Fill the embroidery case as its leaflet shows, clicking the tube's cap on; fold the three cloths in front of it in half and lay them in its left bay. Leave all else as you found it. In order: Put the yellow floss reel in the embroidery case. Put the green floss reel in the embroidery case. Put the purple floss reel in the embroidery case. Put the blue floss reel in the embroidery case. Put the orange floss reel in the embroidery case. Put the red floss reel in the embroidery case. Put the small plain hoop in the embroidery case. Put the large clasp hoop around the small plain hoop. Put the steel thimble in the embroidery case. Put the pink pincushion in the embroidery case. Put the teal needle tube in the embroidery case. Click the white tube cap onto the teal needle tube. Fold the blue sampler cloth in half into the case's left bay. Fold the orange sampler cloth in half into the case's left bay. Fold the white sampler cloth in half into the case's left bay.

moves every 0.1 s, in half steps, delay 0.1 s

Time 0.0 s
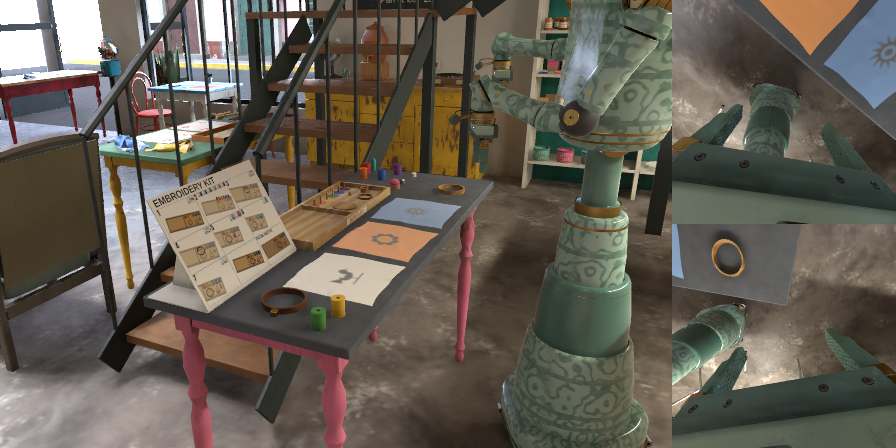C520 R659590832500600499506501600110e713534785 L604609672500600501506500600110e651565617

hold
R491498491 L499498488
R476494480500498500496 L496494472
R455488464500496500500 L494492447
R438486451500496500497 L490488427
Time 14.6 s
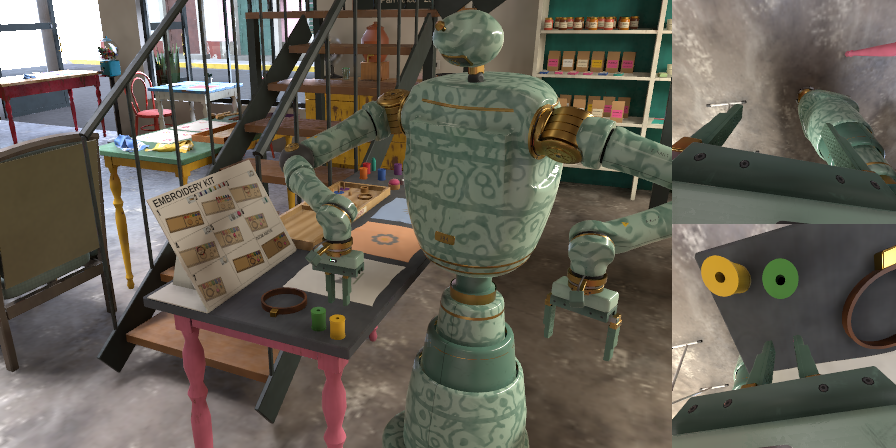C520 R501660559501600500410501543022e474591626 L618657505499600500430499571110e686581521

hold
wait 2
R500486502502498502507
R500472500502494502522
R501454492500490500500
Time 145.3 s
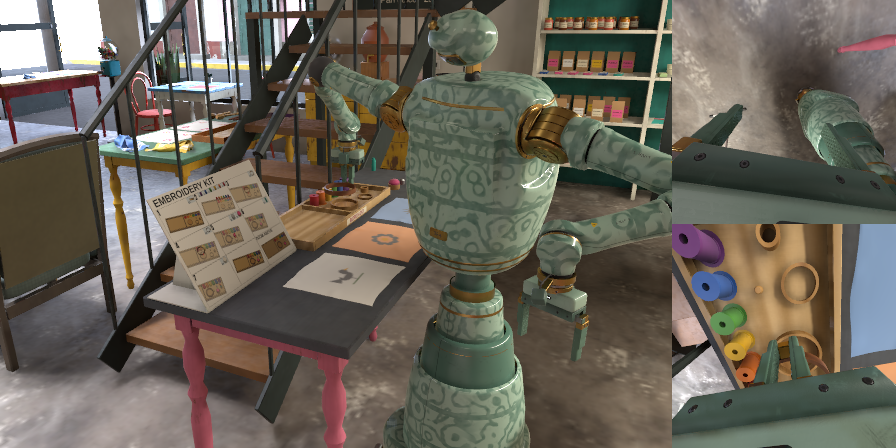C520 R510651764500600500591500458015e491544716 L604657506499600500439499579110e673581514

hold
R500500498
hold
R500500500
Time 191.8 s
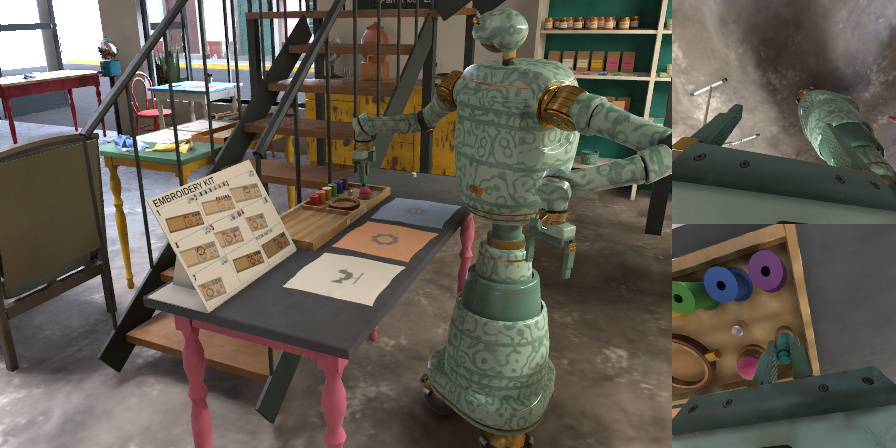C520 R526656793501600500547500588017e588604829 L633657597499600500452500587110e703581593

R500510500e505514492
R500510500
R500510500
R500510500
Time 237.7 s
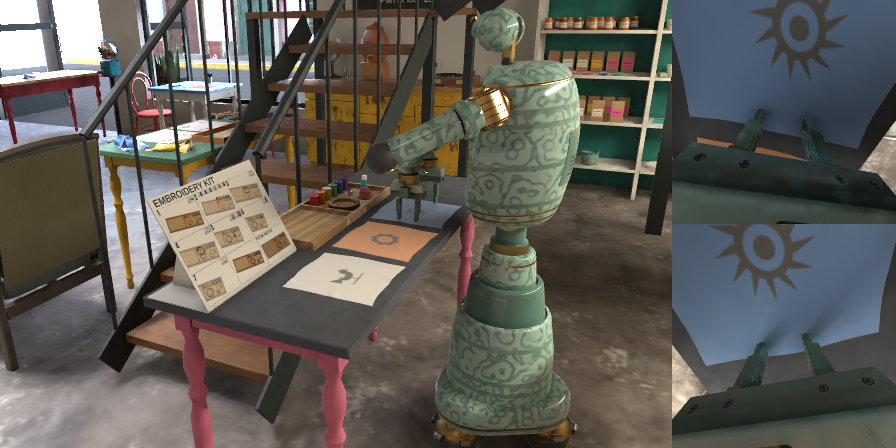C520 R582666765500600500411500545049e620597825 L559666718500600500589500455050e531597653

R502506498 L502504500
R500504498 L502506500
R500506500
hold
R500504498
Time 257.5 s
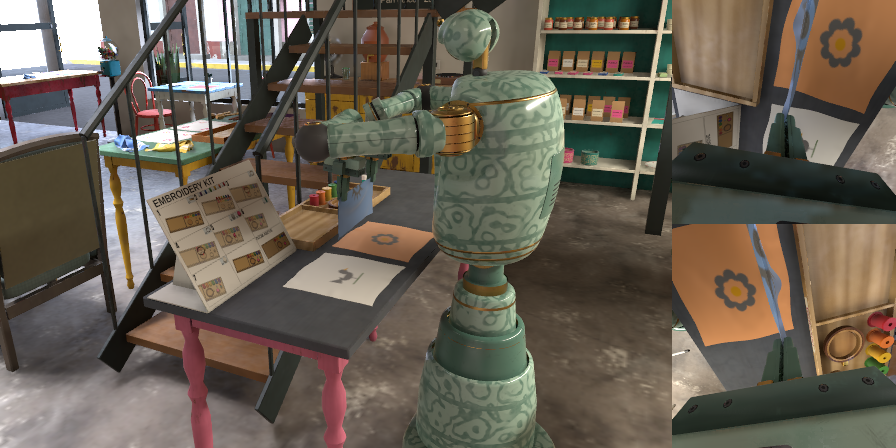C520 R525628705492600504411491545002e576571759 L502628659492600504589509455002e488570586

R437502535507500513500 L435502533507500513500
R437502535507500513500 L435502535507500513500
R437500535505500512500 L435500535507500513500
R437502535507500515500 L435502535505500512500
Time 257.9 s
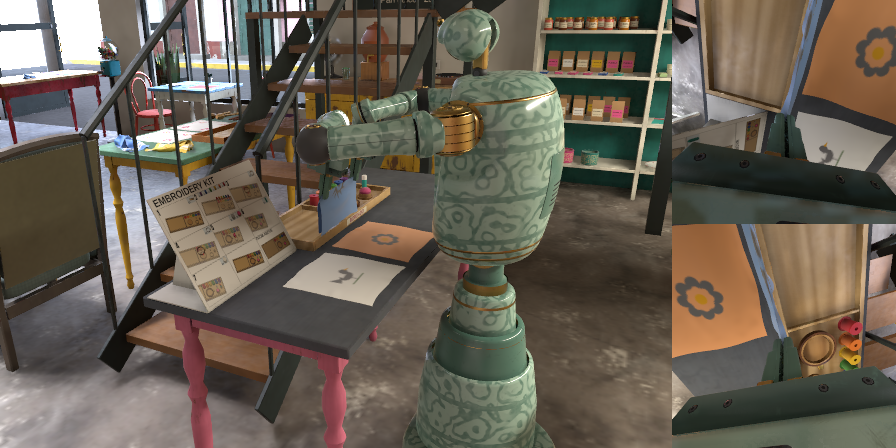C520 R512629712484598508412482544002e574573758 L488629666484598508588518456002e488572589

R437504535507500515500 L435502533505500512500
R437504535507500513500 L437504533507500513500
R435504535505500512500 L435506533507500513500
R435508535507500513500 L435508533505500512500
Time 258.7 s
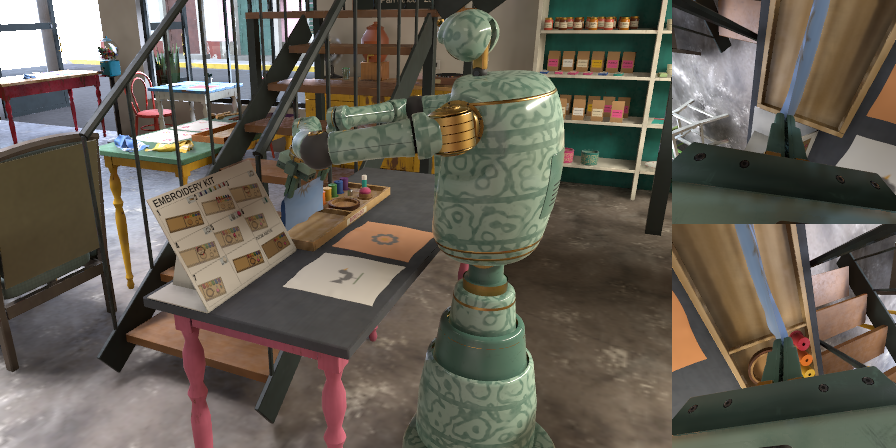C520 R484632726469594515416465542002e567579751 L461632680469594516584535458002e490578599

R439508533507500513500 L437510531505500512500
R452508528505500510500 L448508526505500510500
R464506521503500508500 L462504519503500508500
R479502512 L477500510
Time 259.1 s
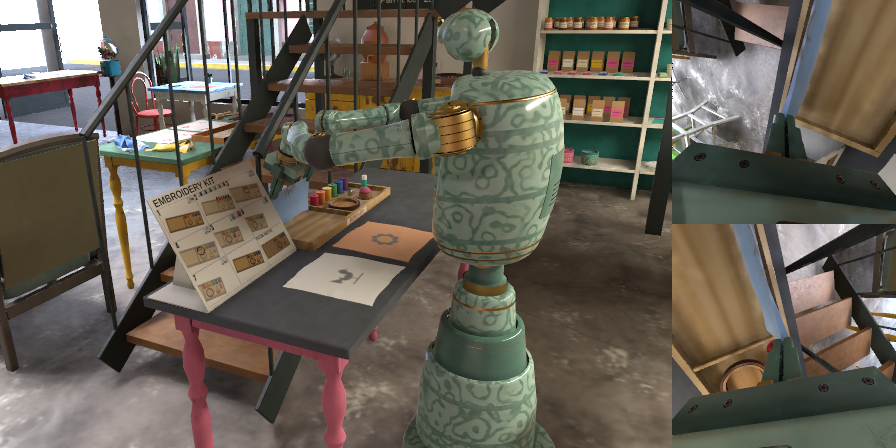C520 R472634732462591518419458541002e563581745 L449634686463591519581542459002e492580606

R489498507504502502500 L490500503
L496500500
hold
hold
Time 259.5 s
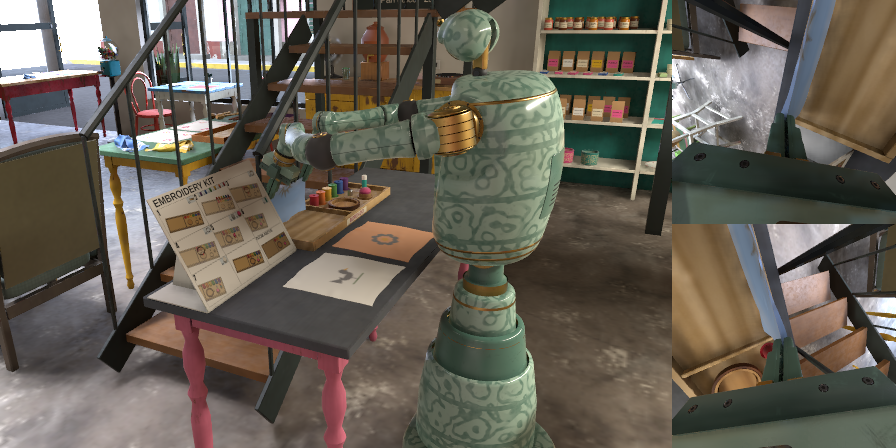C520 R470634734461590520420456541002e561582744 L447634687462590520580543459002e493581609

hold
hold
hold
hold
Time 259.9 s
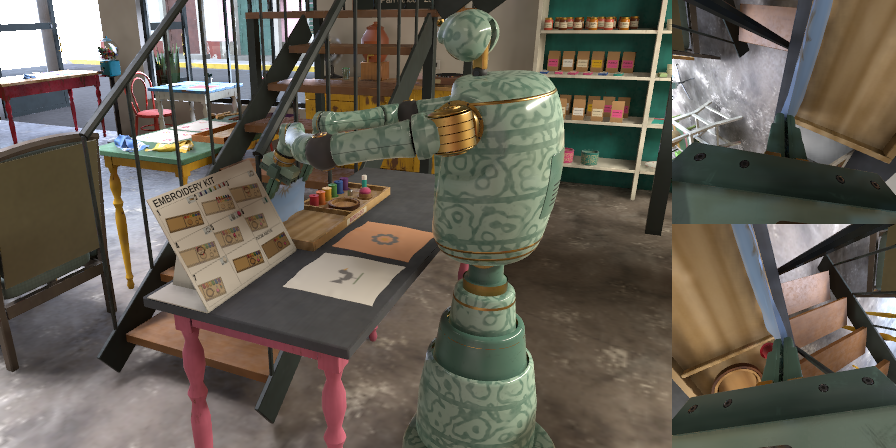C520 R470634734461590520420456541002e561581744 L447634687461590520580543459002e493581609

hold
hold
hold
hold
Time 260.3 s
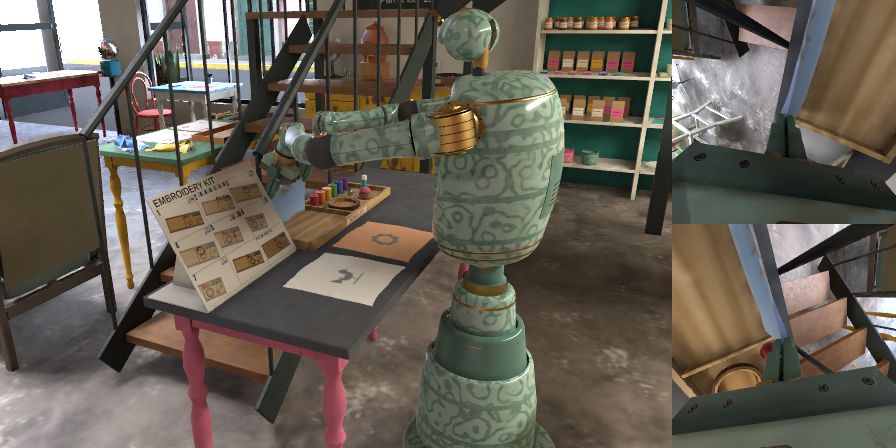C520 R470634734461590520420456541002e561581744 L447634687461590520580543459002e493581609

hold
hold
hold
hold
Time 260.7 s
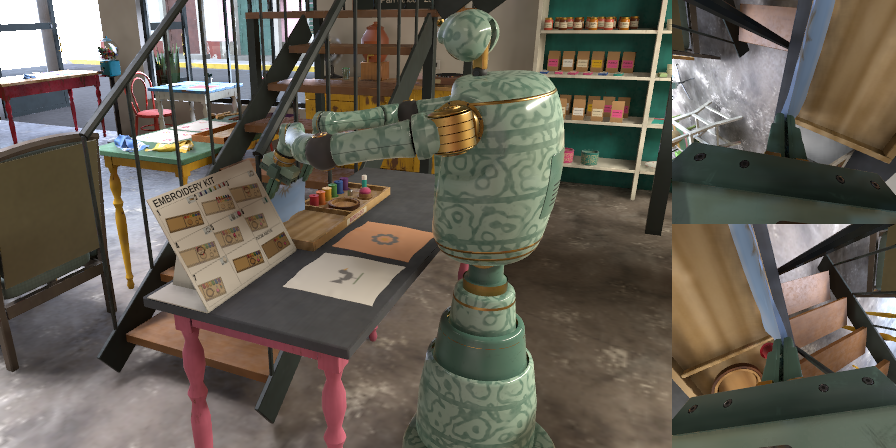C520 R470634734461590520420456541002e561581744 L447634687461590520580543459002e493581609

hold
hold
hold
R504506498500500502500 L504506494502500502500
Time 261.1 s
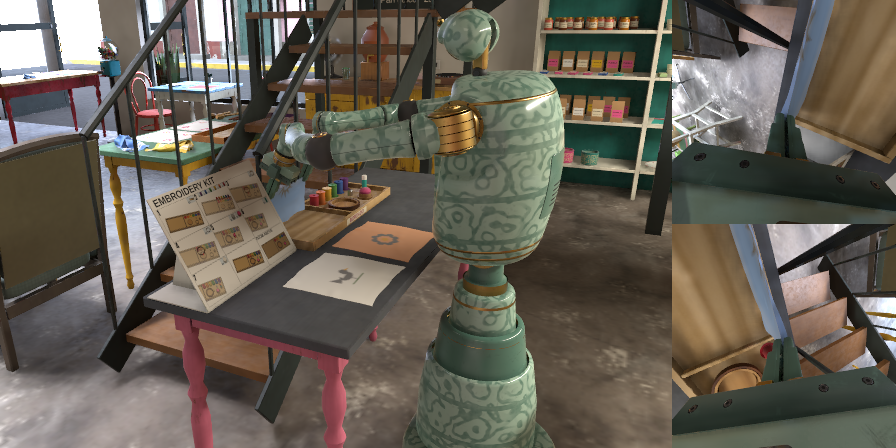C520 R470634734461590520420456541002e561581744 L447634687461590520580543459002e493581609

R508514495 L509514493
R515522491502500502500 L513522489502500504500
R519528489502500502500 L517526487
R523530488502500504500 L521530488500498504500
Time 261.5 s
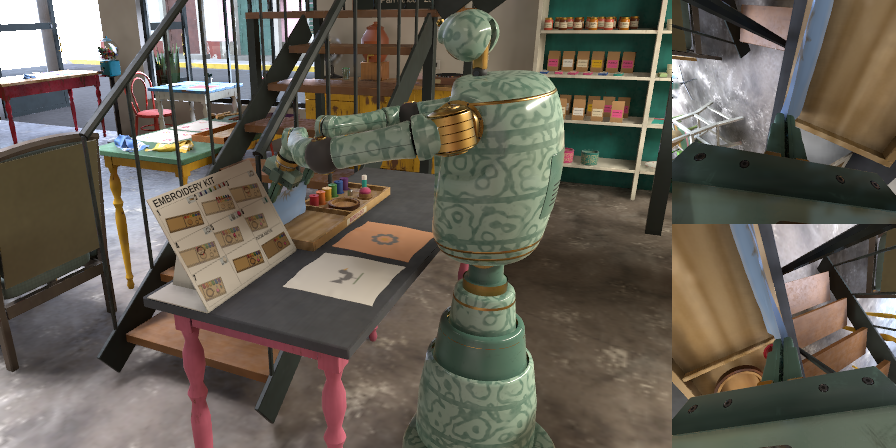C520 R472638732460589520420455540002e563583744 L449638686460589521580545460002e492583606

R523528488 L523530486502498504500
R525528488502500502500 L525528486502500504500
R525526486502500504500 L525526486502500504500
R525526486504500504500 L525524486502500504500
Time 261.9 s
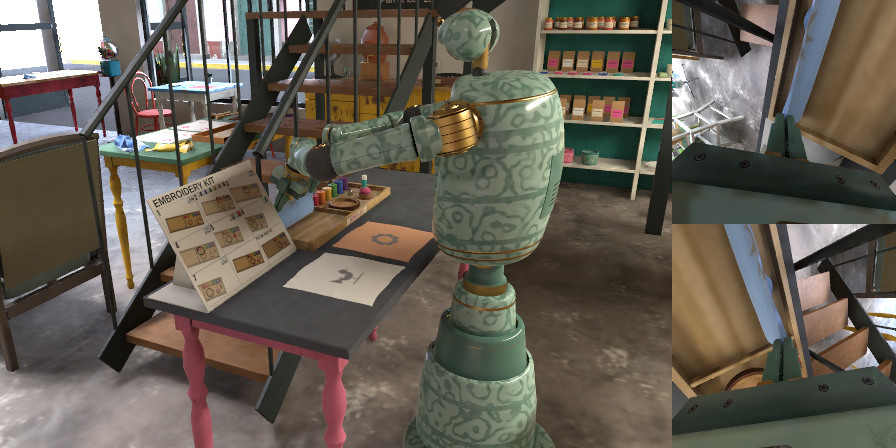C520 R476644730458588521421453540002e566587747 L453644684457588521578548461002e492586602

R527528488504500504500 L525526486
R527526488 L525526486502500504500
R527526486502500504500 L525526488502500504500
R527524486 L527526486502500504500
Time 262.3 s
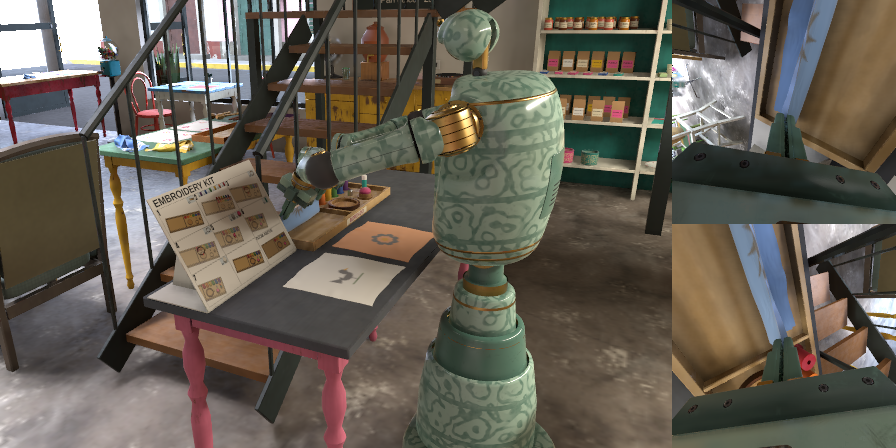C520 R482649727455587522423450539002e570591749 L459649681455586523577550461002e493590598

R527524486502500504500 L527524486502500504500
R527522486504500504500 L527522484502500504500
R529522486504500504500 L527520486502500504500
R529520486502500504500 L529520484502500504500
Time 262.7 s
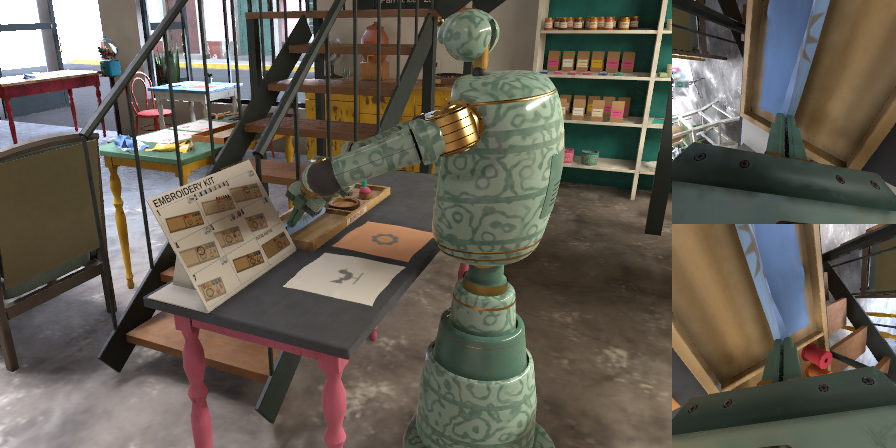C520 R487655724452585524424447538002e573594750 L464654678452585524576553462002e494594595

R529518486502500504500 L529520484502500504500
R529520484502500504500 L529520484504500504500
R529520484504500504500 L529520484502500504500
R523516488 L523514488502500504500
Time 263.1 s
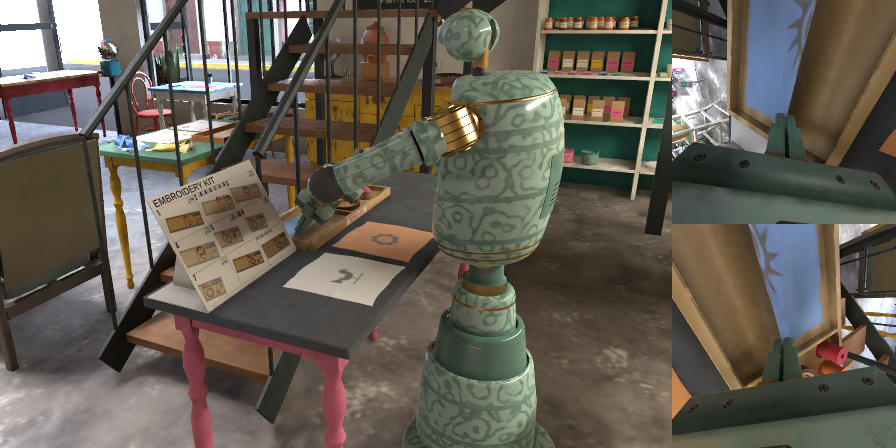C520 R493659721450583525426444537002e577598751 L470659675450583525574556463002e495597591

R517510493502500502500 L517510491
R510506495 L510506495
R506504496 L506504496
hold
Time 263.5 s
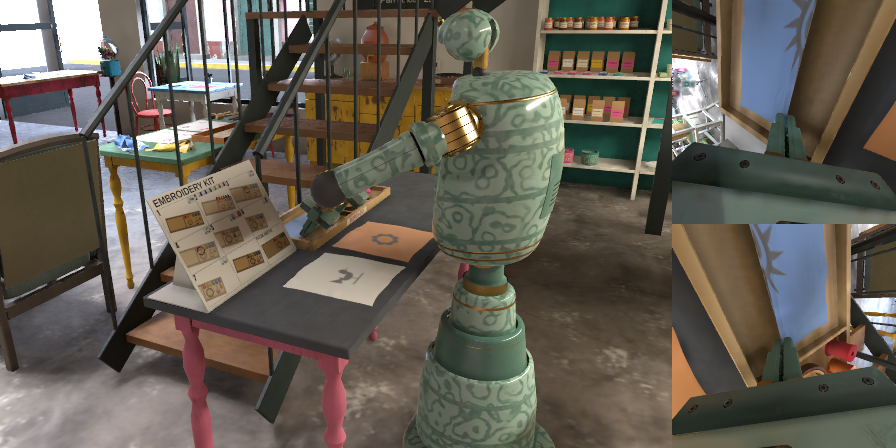C520 R496661720449582525427443537002e579600751 L473661674449582526573557463002e496599589

hold
hold
R502498500500500500520 L500498500500500500520
hold
R500498500
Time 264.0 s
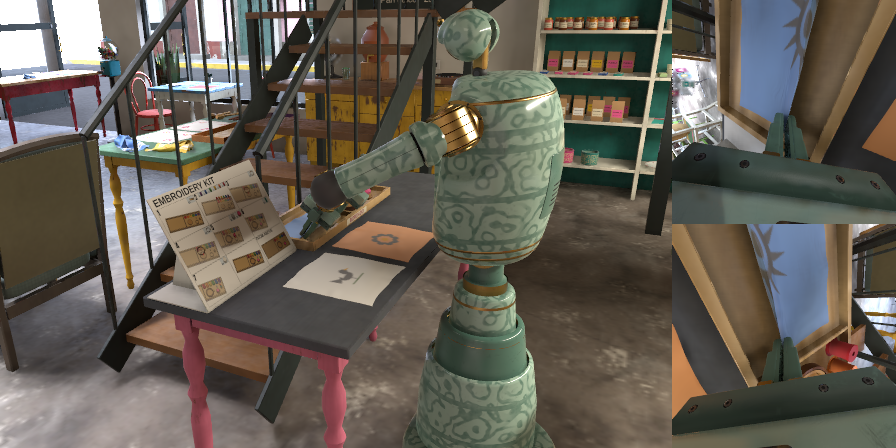C520 R497661720449582525427443537002e580600751 L473661673449582526573557463018e496600589

hold
hold
hold
hold
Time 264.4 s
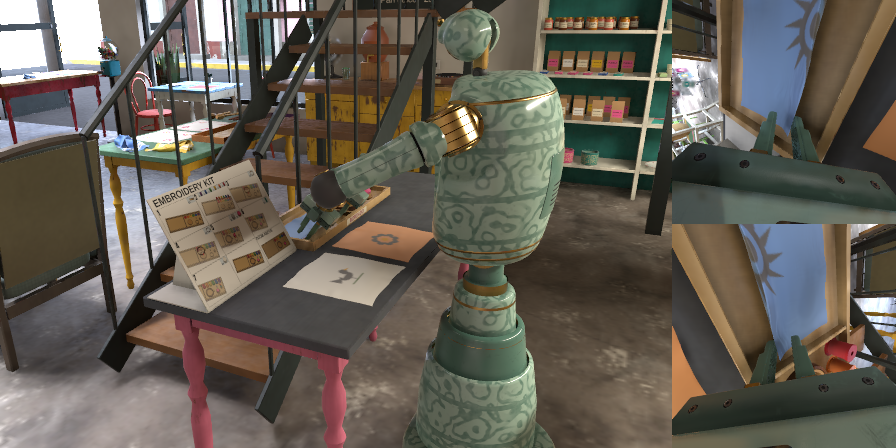C520 R496661720449582525427443537021e579600751 L473661674449582526573557463021e496599589

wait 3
R506494496 L506494496
R513484493 L513484493
R519470489 L519470491
R525464488500500500503 L525464490500500500503
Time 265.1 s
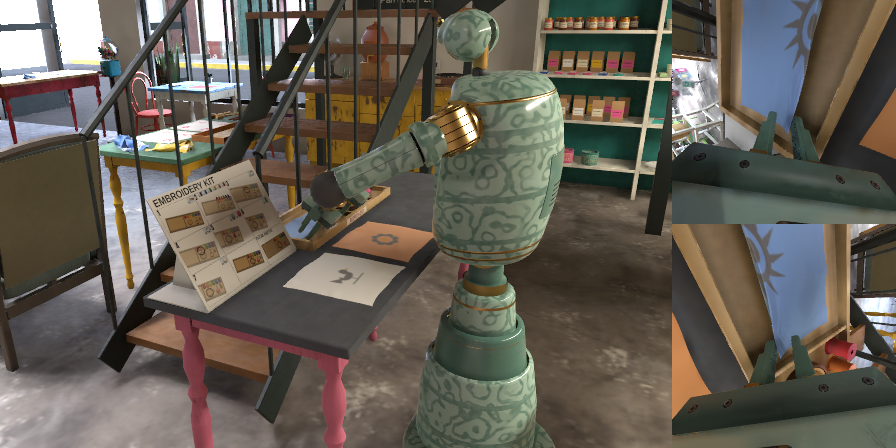C520 R498660719449582525427443537022e580600752 L474660673449582526573557463022e496599588

R527462488498502496500 L529464488498500498500
R529466488497502492504 L531466488496500494506
R531468486493500487500 L531466488493500487500
R535468487491500483505 L533468489491500483505e488472503
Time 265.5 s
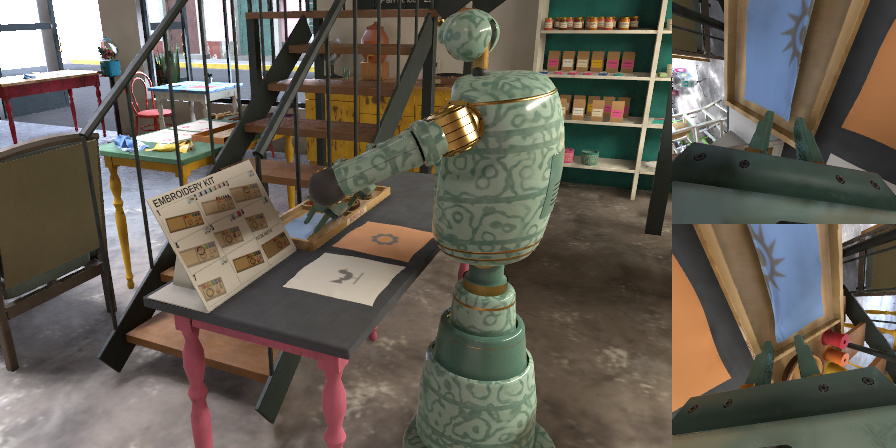C520 R503652717451584525426445538029e581597754 L480652671451583525574555462029e495597586

R537468487491500481500 L537470489491500483500
R535470489491500483503e497468512 L537472489491500483503
R529476490493500485500 L529476490491500485500
R521482492495500490500 L521480494493500489500
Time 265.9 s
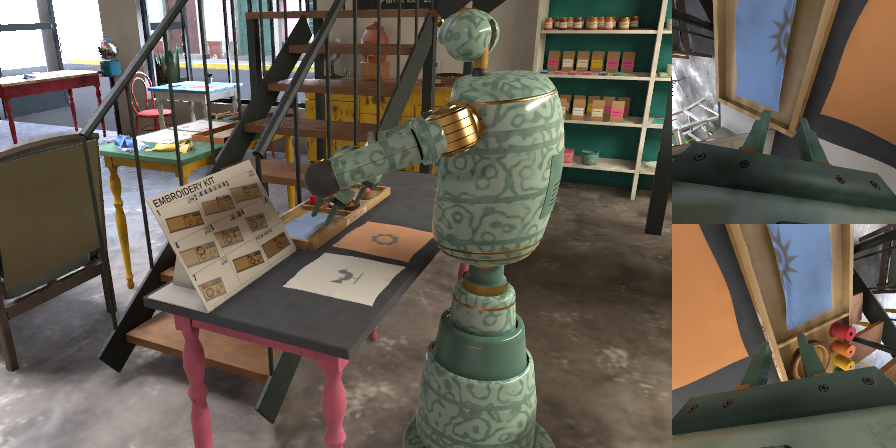C520 R511646714461590519420456541037e581592757 L488646668461590520580544459037e492592587

R512490495496500494500 L512490495496500494500
R506494498498500496500 L506494496498498496500
hold
L502498500
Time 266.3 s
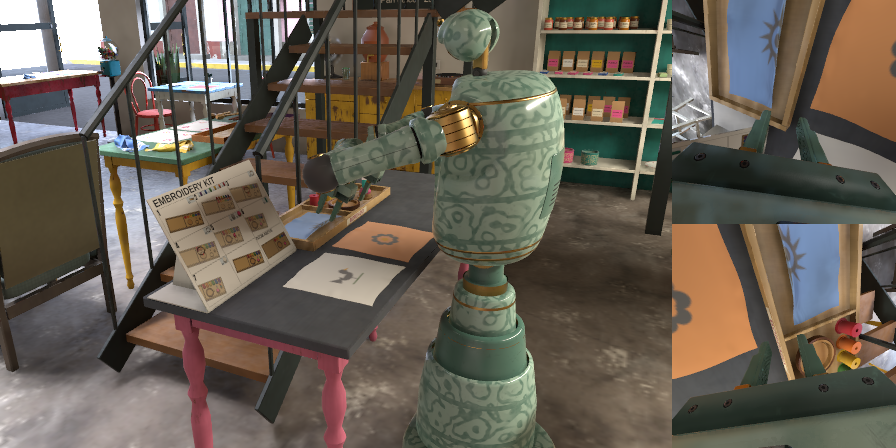C520 R514643713466592517417462542037e581589758 L491644667466592517582538458037e492589588

R502500498
hold
R504500498498500500503 L502500498500500500503
R514502495496500496500 L514502495498502496500
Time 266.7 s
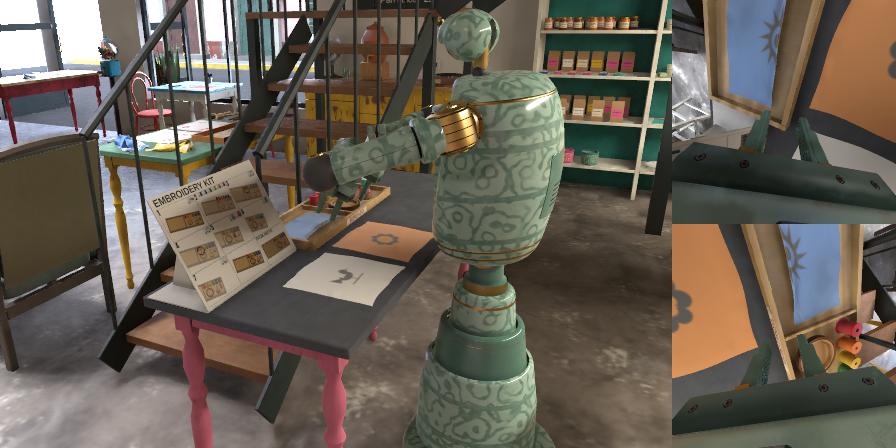C520 R514643713466593517417462542037e581589758 L491643667466593517583538459037e492589588

R529504488497502492500 L529506490497502492504
R548508482495502490500 L543508483493502489500
R560510479491502485505 L554510478491502485503
R564510477489502483500 L560510477491502483500
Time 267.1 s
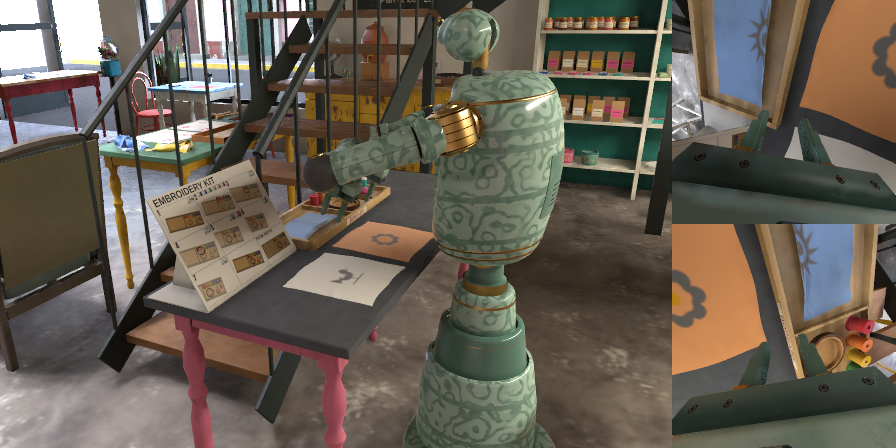C520 R519644711471595515416467543040e582589759 L496645665471595515584533457042e492589588

R564510477491504483500 L560512477491502483500
R564512475491504483500 L558512477491504483500
R564512473491502483505 L560510477491504483505
R564514475489502483500 L560514477489502483500
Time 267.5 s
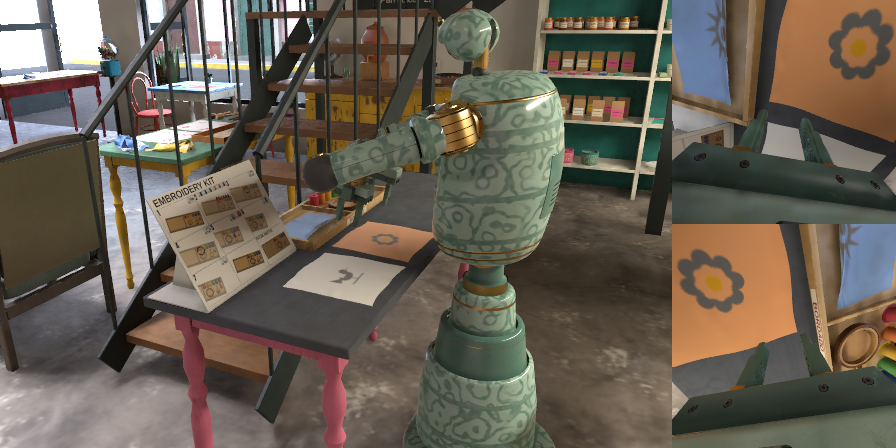C520 R533647706483598509414480547045e585589761 L508647660482598509586520454045e492589588

R562520477489502483500 L558520479489502483500
R554532478491502483500 L552530480491502483500
R544542479495500488500 L544542481495502488500
R533552483497500490500 L531552482495500490500
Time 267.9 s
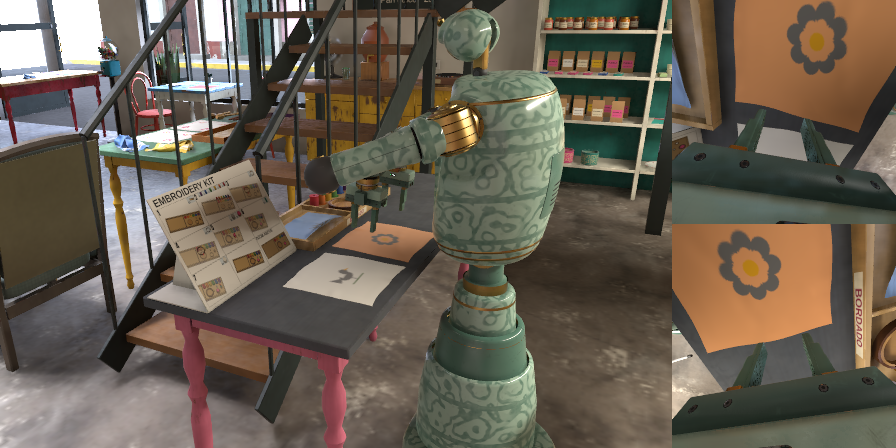C520 R546651702494600502413494549050e588591761 L520651656494600503587506451050e492591589

R525556488497500492500 L523556488497500492500
R515548493 L515548493
R506536498 L506536496
R500520500 L500522500
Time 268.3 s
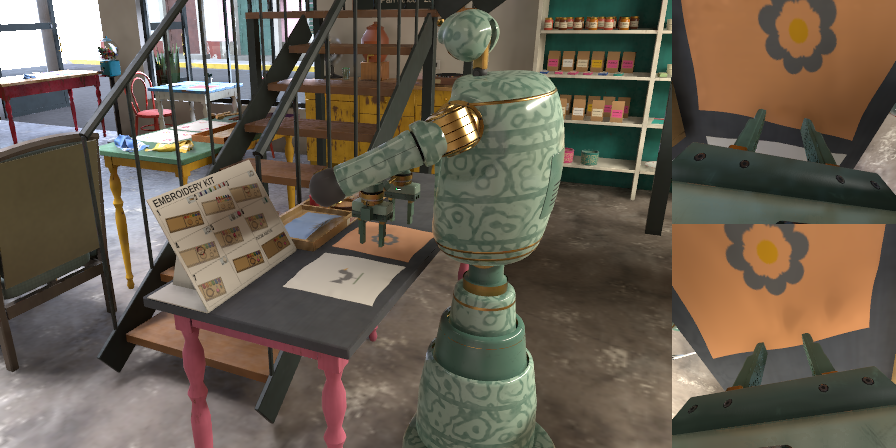C520 R551662699500600500413500549050e590597759 L525663654500600500587500451050e495599588

R500510500 L500510500
L500502500
L500500500
hold
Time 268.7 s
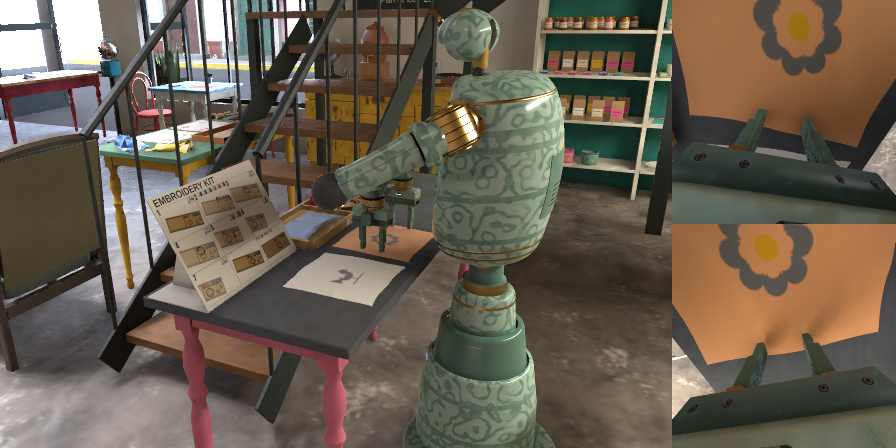C520 R551665699500600500413500549050e591599759 L525666653500600500587500451050e496601588

hold
R500500500
R500502500 L500500500
R500504500 L500504500
R500504500 L502506498
R500504500 L502506498
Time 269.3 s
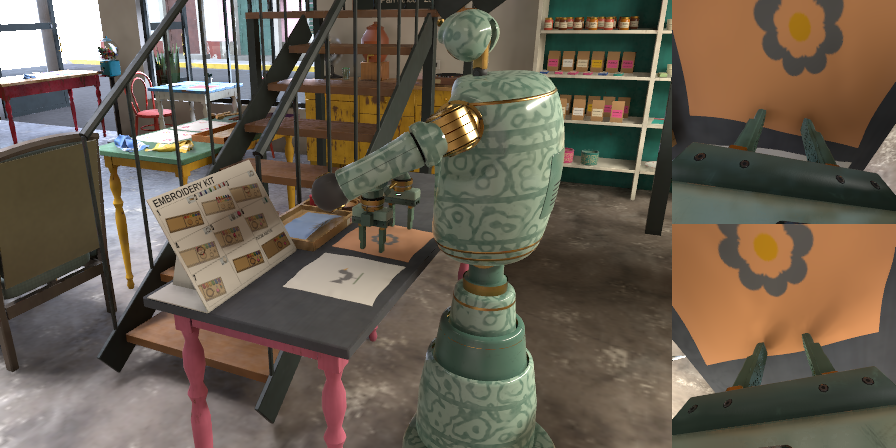C520 R551666699500600500413500549050e591599759 L525666654500600500587500451050e497601588

R500506498 L500504500
R500506498 L500504500
R500504500 L500506500
R502506500
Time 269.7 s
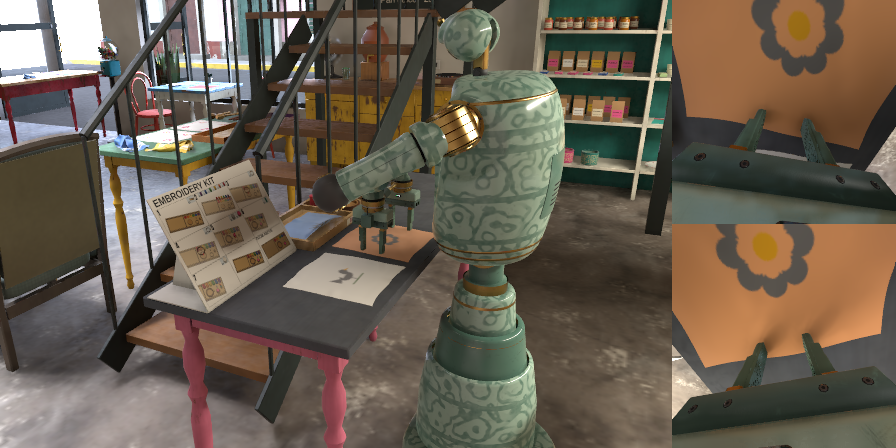C520 R551667699500600500413500549050e591600758 L525667653500600500587500451050e497601588

L500504500
hold
R500504500
hold
hold
R500504500500500500491 L500504500500500500491
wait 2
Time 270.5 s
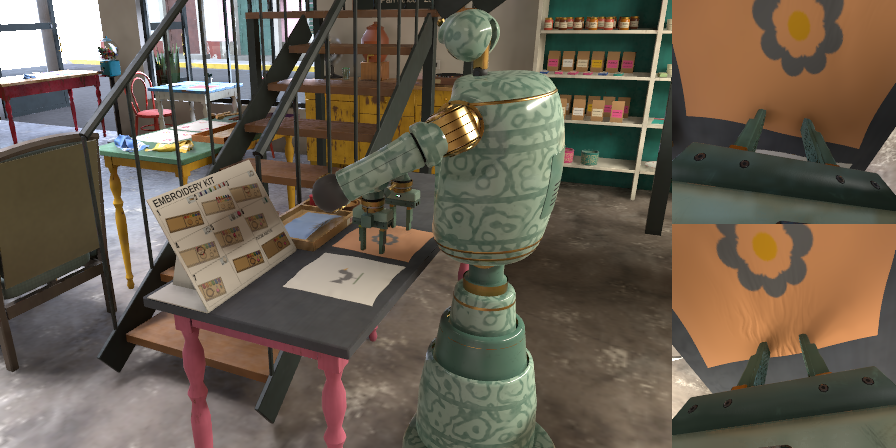C520 R551667699500600500413500549042e591600758 L525667653500600500587500451050e497601588

hold
R502504500
hold
R502504500500500500492 L498504500500500500492
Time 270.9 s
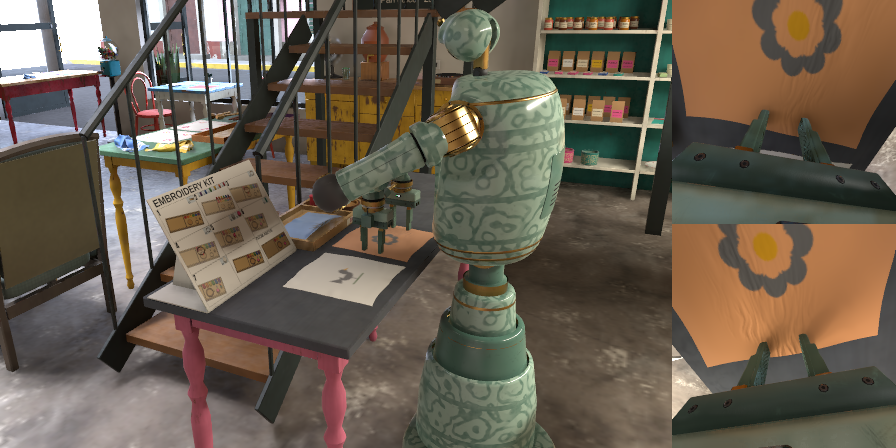C520 R551667699500600500413500549042e591600758 L525667653500600500587500451042e497601588

hold
hold
hold
R500506500500500500491 L500504500500500500490
L500506500500500500490
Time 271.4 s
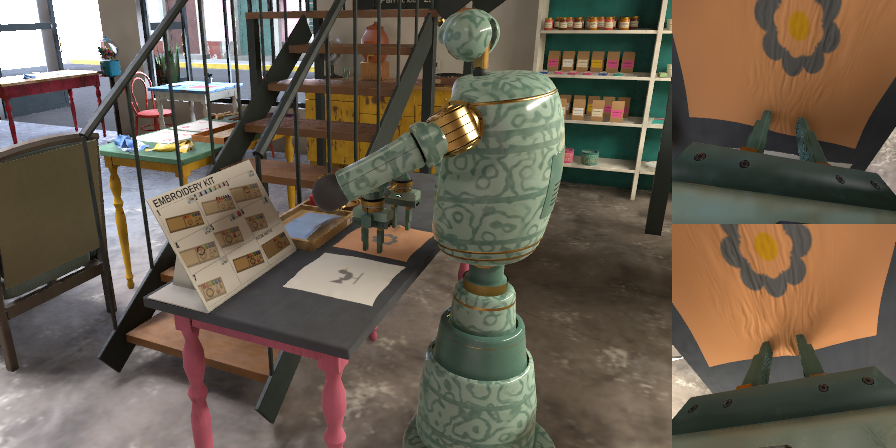C520 R551667699500600500413500549035e591600758 L525667653500600500587500451035e497601588

R500504500
L500504500
R500504502500500500492 L500504500500500500493
hold
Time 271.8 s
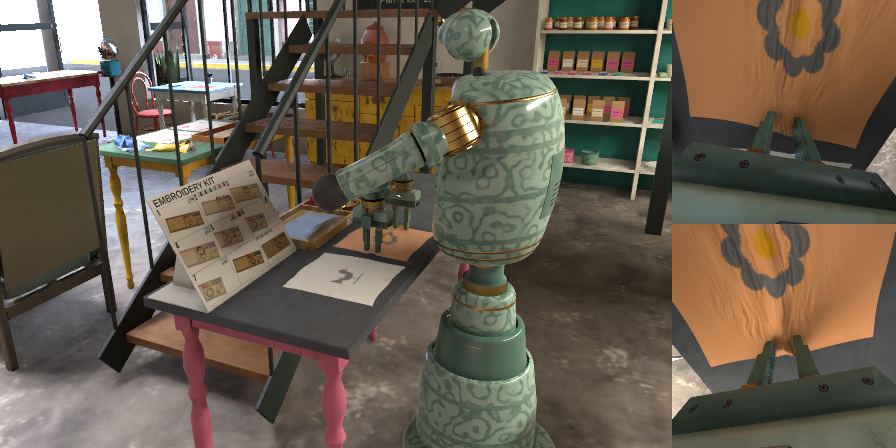C520 R551667699500600500413500549019e591600758 L525667654500600500587500451019e497601588

hold
hold
R500506500500500500491 L500504500500498500491
hold
L500506498500500500500
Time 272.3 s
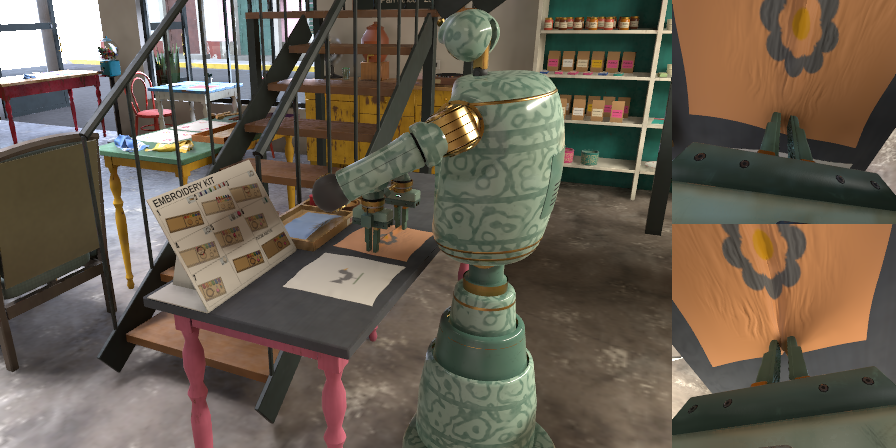C520 R551667699500600500413500549011e591600758 L525667654500600500587500451011e497601588

R502504500
R502504500500500500494 L500504500500500500494
R500504500500500500494 L500504500500500500494
hold
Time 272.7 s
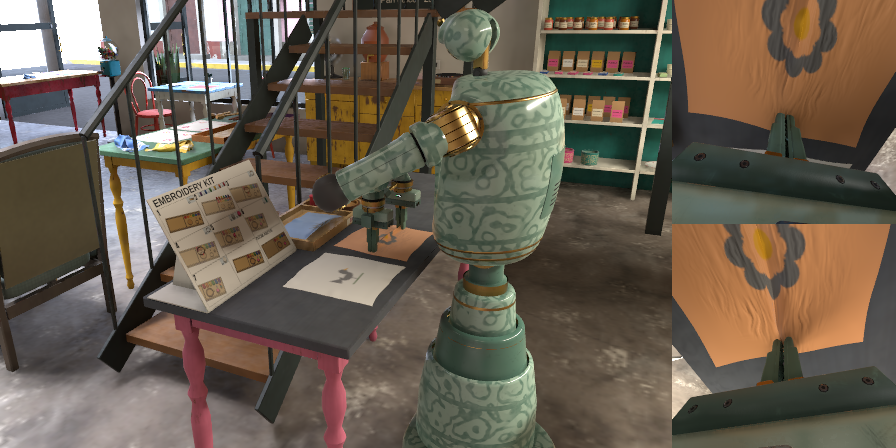C520 R551667699500600500413500549003e591600759 L525667654500600500587500451001e497601588

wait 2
R500506500
L498506500
R500504500
hold
L498504500
hold
R500506502
hold
R500504502
hold
L500506500
hold
R500506500
L498504500
